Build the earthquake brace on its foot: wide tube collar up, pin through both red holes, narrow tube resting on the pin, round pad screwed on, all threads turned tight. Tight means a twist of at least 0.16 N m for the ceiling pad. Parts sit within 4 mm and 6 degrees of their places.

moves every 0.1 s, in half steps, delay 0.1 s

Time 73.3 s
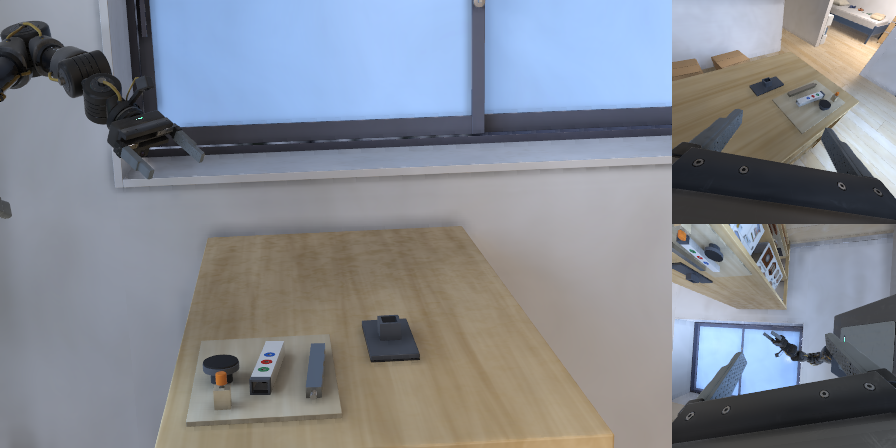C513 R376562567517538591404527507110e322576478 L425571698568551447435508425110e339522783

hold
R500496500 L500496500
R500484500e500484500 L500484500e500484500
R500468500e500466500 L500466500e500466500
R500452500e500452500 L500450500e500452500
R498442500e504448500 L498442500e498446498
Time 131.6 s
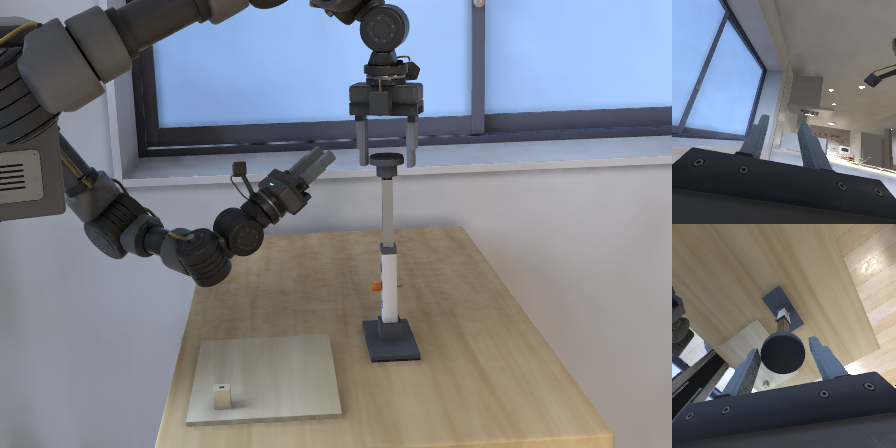C513 R517565654500600501600500498068e474483608 L492568710574442534541500409041e391602720

R500498500500384500500e498500502
R500498500500384500500e498500502
R500500500500384500500e500504502
R500500500500384500500e500504502
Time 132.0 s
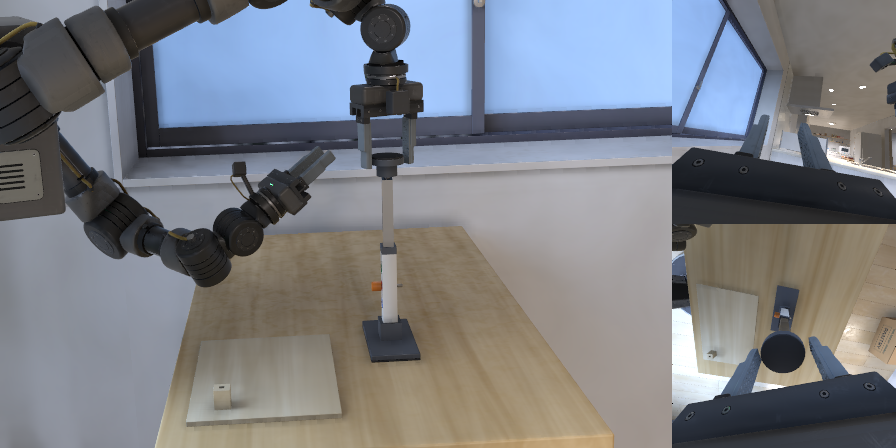C513 R517565654499600500572500569068e473483608 L492568710574442534541500409041e391603720

R498500500500382500500
R498500500500384500500e498496500
R500500498500384500500e500500500
R500500500500384500500e502506500
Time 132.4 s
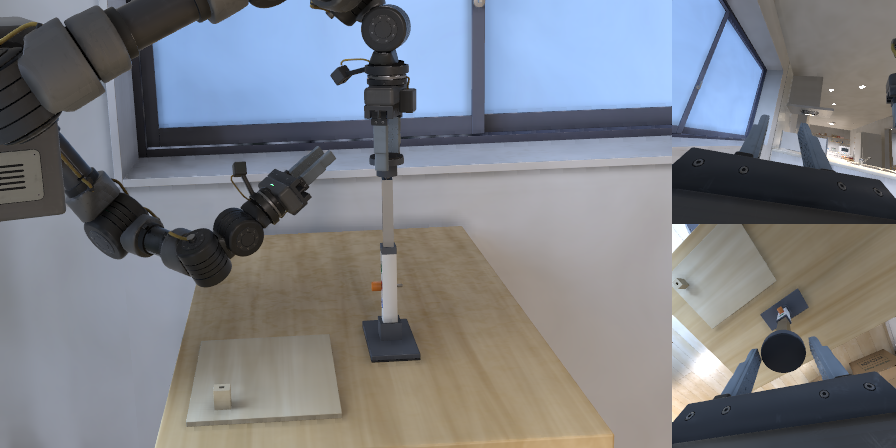C513 R517565654499600500500500600068e473483609 L492568710574442534541500409041e391602720

R500500500500386500500e500502500
R500500500500384500500e498498500
R500498500500384500500e498498498
R500498500500384500500e500500498
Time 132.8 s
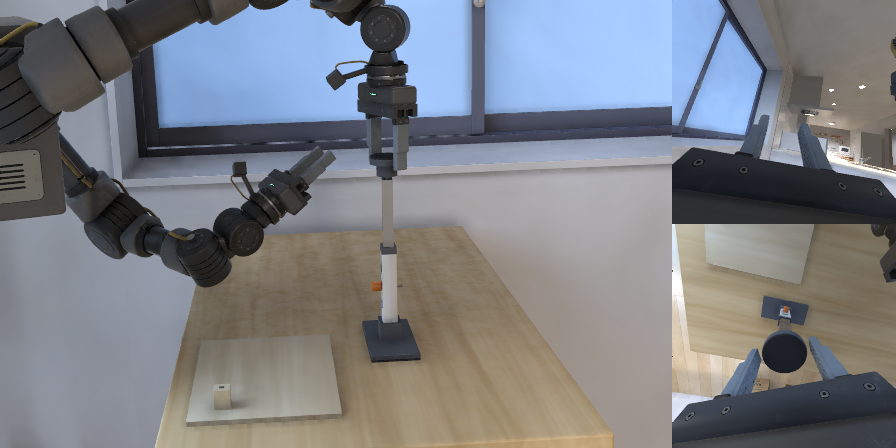C513 R517565654500600499429500570068e473483609 L492568710574442534541500409041e391603720

R500500500500384500500e500500498
R500500500500384500500e502500496
R500500500500384500500
R500498500500384500500e502500496
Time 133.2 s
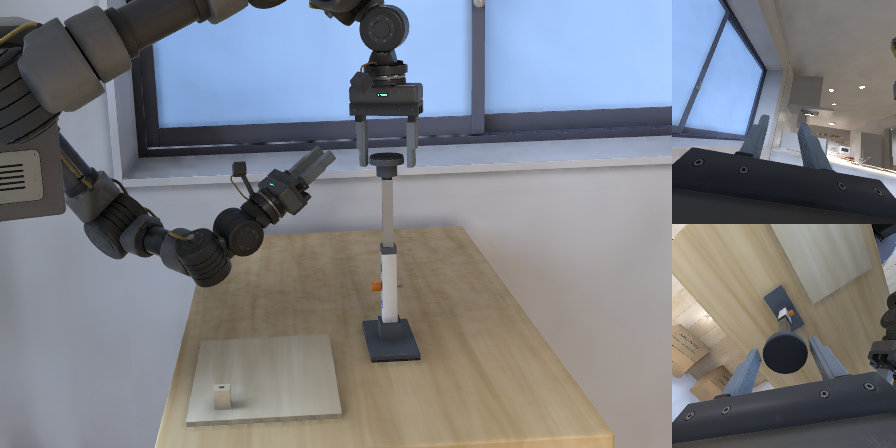C513 R517565654500600499400500509068e473483608 L492568710574442534541500409041e391602720

R500500500500382500500
R500500500500384500500e502502496
R500500500500392500500
R500500500500404500500
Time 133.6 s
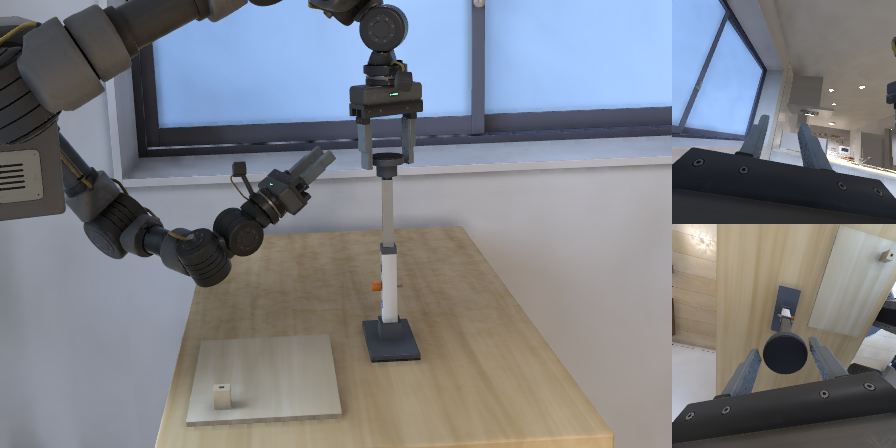C513 R517565654501600500424501435068e473482608 L492568710574442534541500409041e391603720

R500500500500430500500
R498500500500464500500
hold
hold
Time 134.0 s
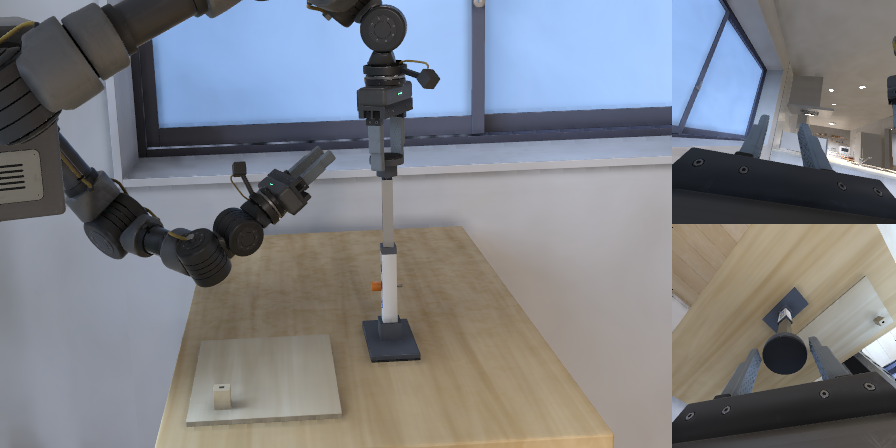C513 R517565654501600500456500410068e472480608 L492568710574442534541500409041e391603720

R502498500500502500485
R500498500
hold
hold
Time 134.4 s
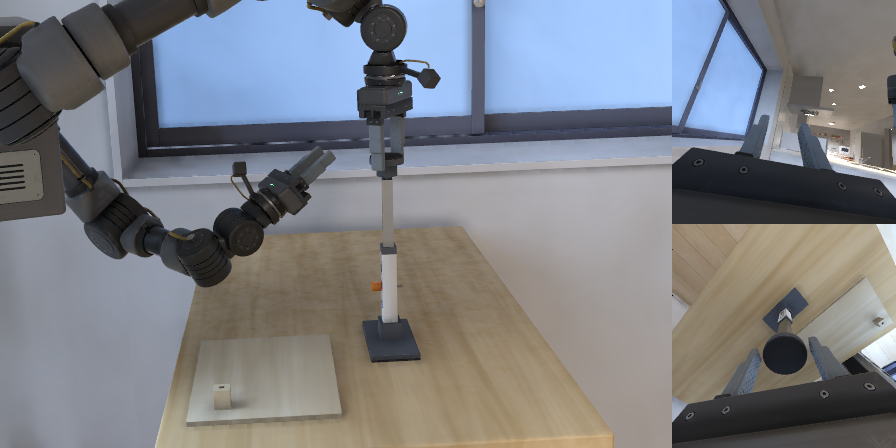C513 R517565654501600500455500411055e472480608 L492568710574442534541500409041e391603720

hold
hold
R500500500500500500497
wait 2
R500500500500530500500
R500500500500562500500
